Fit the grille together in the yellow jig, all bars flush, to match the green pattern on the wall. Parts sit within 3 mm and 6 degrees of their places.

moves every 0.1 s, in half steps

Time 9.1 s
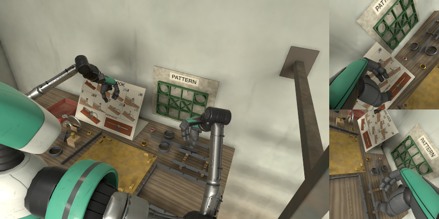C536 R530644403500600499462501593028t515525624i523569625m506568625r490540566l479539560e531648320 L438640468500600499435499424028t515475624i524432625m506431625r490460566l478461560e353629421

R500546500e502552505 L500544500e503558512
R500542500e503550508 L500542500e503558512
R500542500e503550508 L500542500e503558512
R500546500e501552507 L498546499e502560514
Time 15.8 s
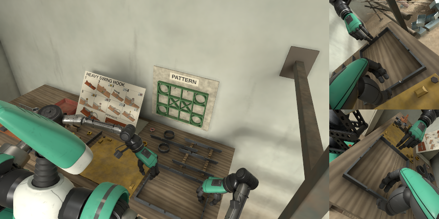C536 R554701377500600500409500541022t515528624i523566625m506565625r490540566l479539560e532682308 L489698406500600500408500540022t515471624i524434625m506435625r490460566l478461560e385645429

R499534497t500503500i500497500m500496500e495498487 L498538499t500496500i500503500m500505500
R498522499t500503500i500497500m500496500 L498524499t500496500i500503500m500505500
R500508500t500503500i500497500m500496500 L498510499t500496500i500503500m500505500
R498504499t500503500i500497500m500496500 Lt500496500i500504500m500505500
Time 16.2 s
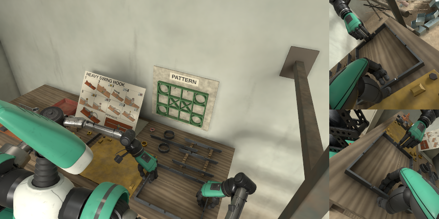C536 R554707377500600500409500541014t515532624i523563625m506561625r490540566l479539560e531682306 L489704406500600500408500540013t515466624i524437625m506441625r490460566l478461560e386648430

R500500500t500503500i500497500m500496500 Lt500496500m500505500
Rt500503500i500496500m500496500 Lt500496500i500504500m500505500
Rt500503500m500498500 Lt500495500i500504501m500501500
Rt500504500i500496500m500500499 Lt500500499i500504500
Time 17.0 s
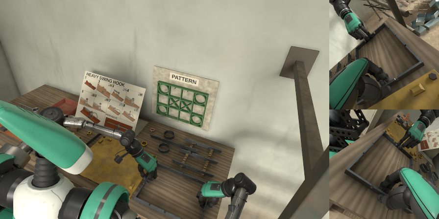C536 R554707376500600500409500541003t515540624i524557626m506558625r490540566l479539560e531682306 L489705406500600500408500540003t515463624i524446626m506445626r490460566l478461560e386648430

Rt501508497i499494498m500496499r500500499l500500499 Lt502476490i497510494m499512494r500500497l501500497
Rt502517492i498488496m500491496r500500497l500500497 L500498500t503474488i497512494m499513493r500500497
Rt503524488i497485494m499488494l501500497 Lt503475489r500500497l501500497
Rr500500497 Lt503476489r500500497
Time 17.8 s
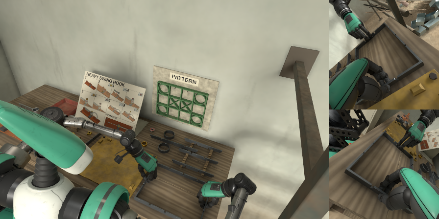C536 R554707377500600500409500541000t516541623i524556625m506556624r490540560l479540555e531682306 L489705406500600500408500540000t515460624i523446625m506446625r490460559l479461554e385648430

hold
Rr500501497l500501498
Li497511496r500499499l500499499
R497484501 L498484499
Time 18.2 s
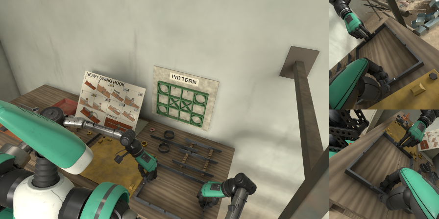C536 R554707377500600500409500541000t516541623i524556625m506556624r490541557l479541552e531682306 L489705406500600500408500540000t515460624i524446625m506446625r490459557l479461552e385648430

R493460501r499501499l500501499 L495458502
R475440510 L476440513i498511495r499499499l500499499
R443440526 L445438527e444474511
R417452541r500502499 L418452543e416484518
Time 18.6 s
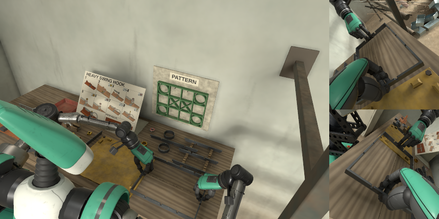C536 R547697380500600500409500541000t516541623i524555625m506556624r490542556l478542551e532680307 L482694410500600500408500540000t515460624i524446625m506446625r490458556l478459551e380644431

R402470549 L403468552e403496519
R397484551 L398484554e398504514
R396490553500500500500 L396492553e397506507
R394494552 L396496553e400514502
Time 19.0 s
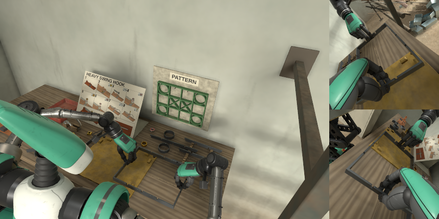C536 R529695390501600500409501541000t516541623i524555625m506556624r490543556l478542551e534678309 L464692419501600500408500540000t515460624i524446625m506446625r490458556l478459551e360644434

R394496552 L395498554e401518495
R393498554 L395496554e406520489
R395498554 L395496554e405520482
R394496552 L395496554e412518476
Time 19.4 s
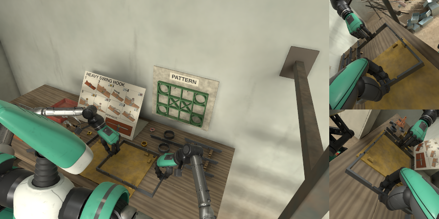C536 R505694402501600500409501541000t516541623i524555625m506555624r490543556l478542551e537671315 L441691431501600500408500540000t515460624i524446625m506446625r490458556l478459551e340648431

R394498552 L396498553e418518473
R398500552 L400502553e428516470
R404506550 L406508551497500501500i498510496m499513493r500499499l500499500e435516469
R421514540 L421514542
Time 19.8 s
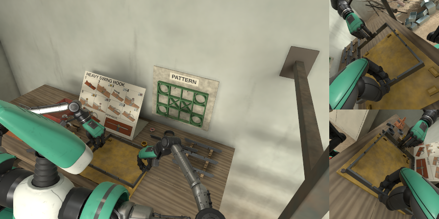C536 R485695412501600499409501541000t516541623i524555625m506555624r490543556l478542551e540656326 L421692442501600500408501540000t515460624i524446625m505446625r490457556l478458551e324652425

R445526527 L443526526
R470524517 L469526514
R489514506
R497502501 L497502501
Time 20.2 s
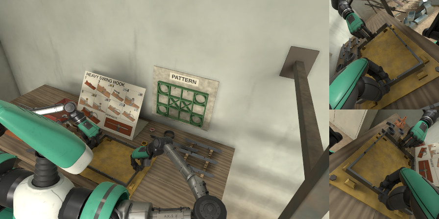C536 R480700415501600500409501541000t516541623i524555625m506555624r490543556l478542551e539651333 L415697445500600499408501540000t514460624i524446625m504446625r490457556l478458551e319655423

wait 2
R500496500
hold
L501498498
Rt502524489i496486494m500492496
hold
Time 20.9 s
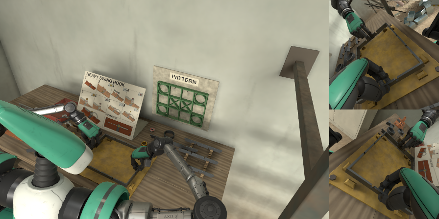C536 R480700415500600500409500541000t516541623i524555625m506555624r490543556l478542551e539651332 L415697445500600499408500540000t514460624i524446625m504446625r490457556l478458551e319655423

hold
R500498500 L499498497
R500500500500498500500 L498502495500498500500
R500504500498496499500 L496506494501496498500
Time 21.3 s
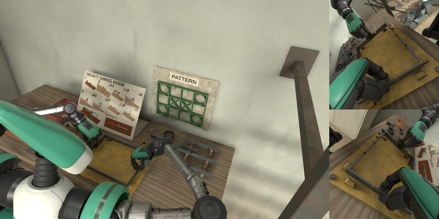C536 R480700415500600500409500541000t515541623i523555625m507555624r490543556l478542551e539651333 L415698444500600499408500539000t514460624i524446625m504446625r490457556l478458551e319655423

R499504502 L496508494
R499506502501498498500 L497508496501498498500
R498506499501498498500 L497508496500498500500
R499506497 L497508496500498500500
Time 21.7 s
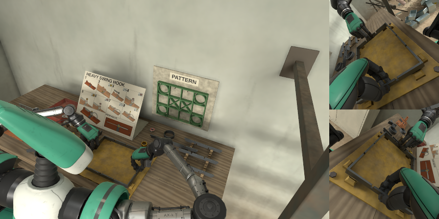C536 R480702415501600500408501539000t515541623i523555625m507555624r490543556l478542551e539650334 L414700444501600500407501538000t514460624i524446625m504446625r490457556l478458551e317656422

R498508499 L499508497
R500508500 L499510497t503475489m501514492
R500510500 L501510498
R500508500 L501510498
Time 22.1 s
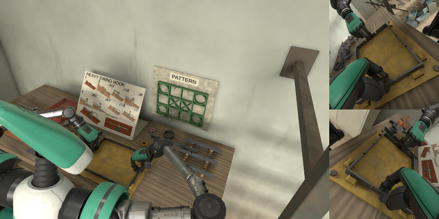C536 R480705415502600500408502539000t515541623i523556625m507555624r490543556l478542551e539650334 L414703443501600500407501537000t513461624i524447625m502446625r490457556l478458551e317657422

R500506500 L500506500
R500502500
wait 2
R500500500t502517493i499490496m499494497 L500502500t502482493i498506498m503511494
R500498500t500505498i500497499m500498499 Lt501495498i499502499m501503498
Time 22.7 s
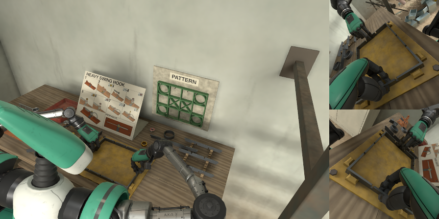C536 R480705415501600500408501539000t515541623i523556625m507556624r490543556l478542551e539650334 L414703443501600500407501537000t513461624i524447625m502446625r490457556l478458551e317657422

Rt500499500i500501500m500501500 L500500500t500501500i500499500m499500500
R500492500t500499500i499501500m500501500 L498494499t500501500i501499500m499499500
R506470501500504500500t500499500i499502500m500502500 L496468505500502500500t500502500i501498500m499498500
R519446507500510500500t500498500i499502500m500502500 L490442513500504500500t500502500i500498500m499498500e501476498
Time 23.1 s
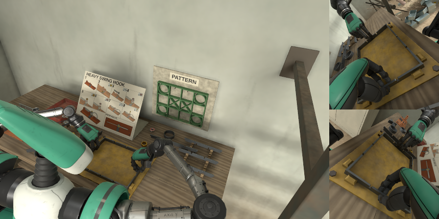C536 R481702416501600500409501541005t515539624i522559626m507558625r490543556l478542551e539650334 L414700444501600499408501538005t513463624i524444625m501443625r490457556l478458551e317657422

R549440518500524500500t500493500i500506500m500506500r500499502l500499501e501510483 L473444538502510501500t501506500i500494499m500494499r500502502l501501502
R577452529500540500500t500488501i501510500m500511501r500498504 L458468562501516503500t501511500i500488500m501488500r500501504l500501503
R594472535500552500500t500489501i501508500m500508501r500497505l501498505 L455502567499514502500m503490500r500503505l501502505
R593480537500554500500r500499506l501499504 L464518554499510502500m504494501r500501506l500501503
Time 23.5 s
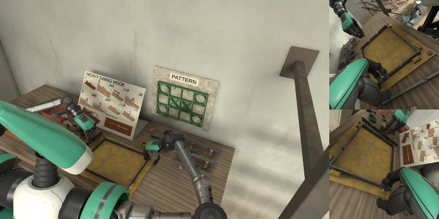C536 R496693422501600500424501565025t515528625i523567625m507568625r490540560l479540554e540653329 L406695455501600500411501546026t514473624i524433625m503433625r490460560l478460555e319655423

R588490533500554500500 L478518527t501502500r500500504
R585492531501556498500r500500504l500500502 L491506509i499499500m503499500r500500504l500500502
R583494530501556498500r500500502 Lr500500502
R580494531501556498500r500500502l500500502 Lr500500502
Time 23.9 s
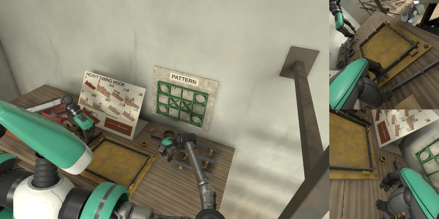C536 R513692428500600500453501588027t515526625i523568625m507568625r490540565l478540557e540656326 L404697457500600500412500547028t515474624i523431625m506431625r490460565l478460557e319656423

R579496530500554500500l500500502 Ll501500502
R579496530500554500500 Lr500500501
R580496531501556498500
R582494532501556498500l501500501 Ll500501501
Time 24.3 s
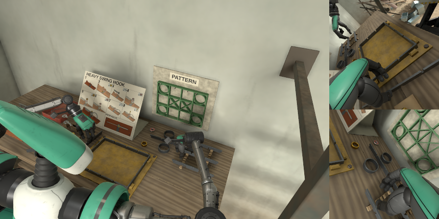C536 R529691434500600499490501599027t515526625i523568625m507568625r490541566l478540559e540655327 L404697457500600500412500547028t515474624i523431625m507431625r490460566l479460559e319656423

R584496533501556498500
R588498535501554498500
R591504536501552498500
R589512535501548498500
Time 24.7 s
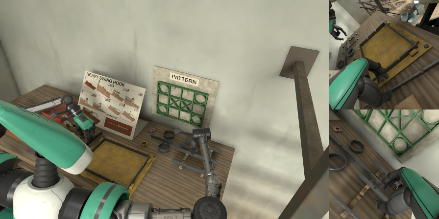C536 R547691441499600500527500596027t515526625i523568625m507568625r490541566l479539559e539650332 L404697457500600500412500547028t515474624i523431625m507431625r490460566l478461560e319656423

R569528528501536498500
R542538518501522498500e500496524
R521532508e501506512
Re501506503
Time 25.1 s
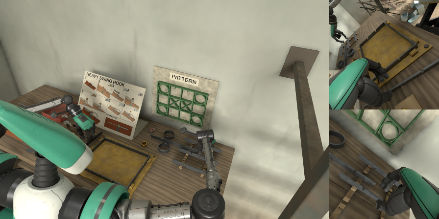C536 R555697444500600500539500592027t515526625i523568625m507568625r490541566l479539559e539648336 L404697457500600500412500547028t515474624i523431625m507431625r490460566l478461560e319656423

hold
L500498500
hold
R499506497500502500500t500506500i501495500m499495500
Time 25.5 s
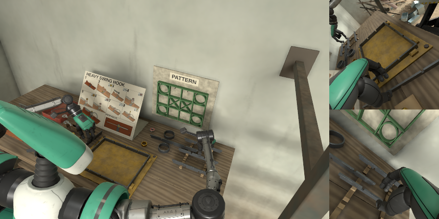C536 R555697444500600500539500592027t515526625i523568625m507568625r490541566l479539559e539648336 L404697457500600500412500547028t515474624i523431625m507431625r490460566l478461560e319656423

R500520496
R499532493500502500500t500506500i500495500m500495500
R500536496t500506500i500494500m500495500
R499530497t500505500i500495500m500495500
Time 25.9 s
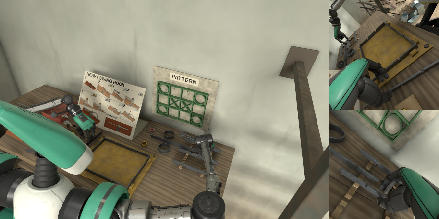C536 R555703443500600500541500591012t515534625i524561626m506561626r490541566l479539559e539650336 L404697457500600500412500547028t515474624i523431625m507431625r490460566l478461560e319657423

R500520500t500506500i500494500m500495500
R500510500t500506500i500494500m500495500
R501504498t500506500i500494500m500495500
Rm500494500
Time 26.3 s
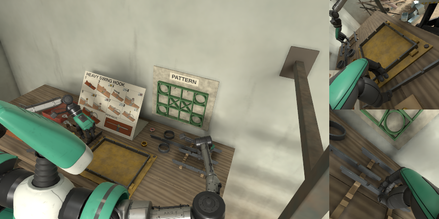C536 R555705443500600500541500591002t515539625i525555626m506556626r490541566l479539559e539650336 L404697457500600500412500547028t515474624i523431625m507431625r490460566l478461560e319656423

Rt500507497i499496498m500497498
Rt501518493i497491496m499493495r500500498l500500498
Rt503527488i496487494m499489493r500500497
Rt503528487i497486494m499488493l500500497
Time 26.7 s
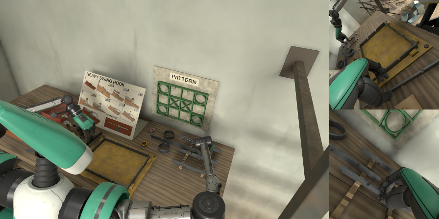C536 R555705443500600500541500591000t515540625i523555626m506555625r490541564l479540558e539650336 L404697457500600500412500547028t515474624i523431625m507431625r490460566l478461560e319657423

Rr500500497
Rr500500497l501500498
Ri496486494m499488494l501501498
Rr500500497l501501498
hold
Rr500501497l500500498
Rl501498500
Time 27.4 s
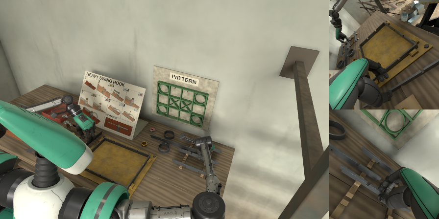C536 R555705443500600500541500591000t515541624i525555626m506555625r490541558l479540553e539650335 L404697457500600500412500547028t515474624i523431625m507431625r490460566l478461560e319656423

Ri496488495
Rl501498501
hold
Ri498487495
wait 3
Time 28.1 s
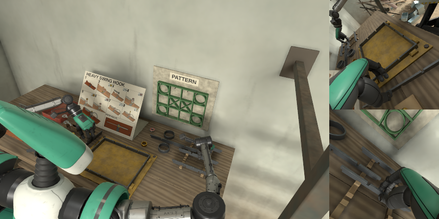C536 R555705443500600500541500591000t515541624i524555626m506555625r490541558l480538554e539650335 L404697457500600500412500547028t515474624i523431625m507431625r490460566l478461560e319656423

hold
hold
R492472498500498500500
R479446497500494500500
R445436494500482500500
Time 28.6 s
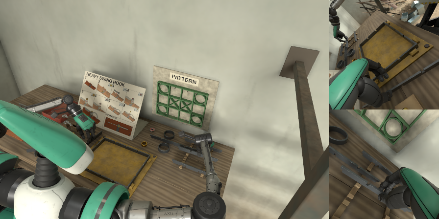C536 R553699443500600500538500592000t515541624i524555626m506555625r490541558l480538554e539650335 L404697458500600500412500547028t515474624i523431625m507431625r490460566l478461560e319657423

R414448491500470500500
R388466489500458500500
R380478488500452500500
R378488487500448500500
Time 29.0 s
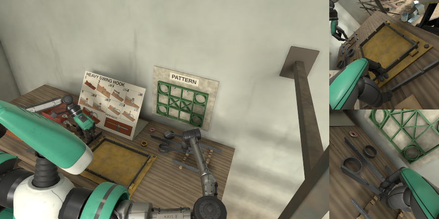C536 R531693440501600500510500599000t515541624i524555626m506555625r490541558l480538554e539650332 L404697457500600500412500547028t515474624i523431625m507431625r490460566l478461560e319656423

R382492489499448502500
R384492488501446503500
R388492489501446503500e499492515
R391494488501446503500
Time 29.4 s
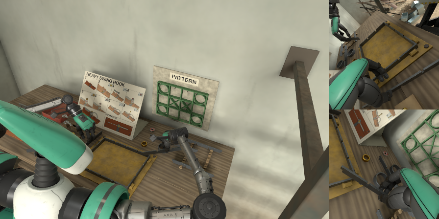C536 R508692438500600500474500596000t515541624i524555626m506555625r490541558l480538554e539648334 L404697457500600500412500547028t515474624i523431625m507431625r490460566l478461560e319656423

R392496489499446502500
R392494489501446503500
R391494488501446503500
R386494489501446503500
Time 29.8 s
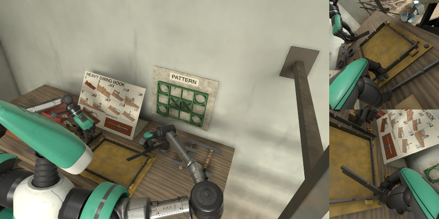C536 R489691436500600500444500583000t515541624i524555626m506555625r490541558l480538554e538643340 L404697457500600500412500547028t515474624i523431625m507431625r490460566l478461560e319656423

R384494488501448503500
R380494488501448503500
R377496489499450502500e475474572
R383504489499456502500
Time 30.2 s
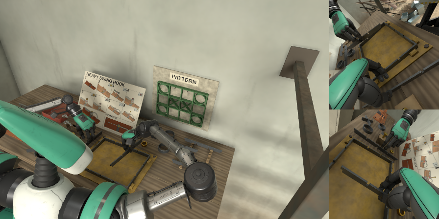C536 R465690434500600500418499558000t515541624i524555626m506555625r490541558l480538554e534637353 L404697457500600500412500547028t515474624i523431625m507431625r490460566l478461560e319656423

R399514490501466503500
R428526493501476503500
R456536495501486503500
R481528498
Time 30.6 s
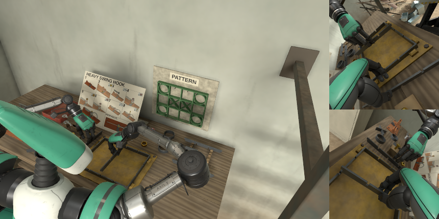C536 R449696433499600500409499541000t515541624i524555626m506555625r490541558l480538554e529635363 L404697457500600500412500547028t515474624i523431625m507431625r490460566l478461560e319656423

hold
R498500499500500500500
hold
hold
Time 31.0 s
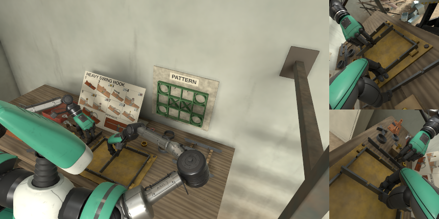C536 R449697433499600500409499541000t515541624i524555626m506555625r490541558l480538554e529635364 L404697457500600500412500547028t515474624i523431625m507431625r490460566l478461560e319656423

R500500500498498504500 L498502499t500496500i500504500m500505500
R502504501497496507500 L499506497
R502506501495496511500 L499510497m500505500
R500508500 L499512497t500497500i500504500m500503500
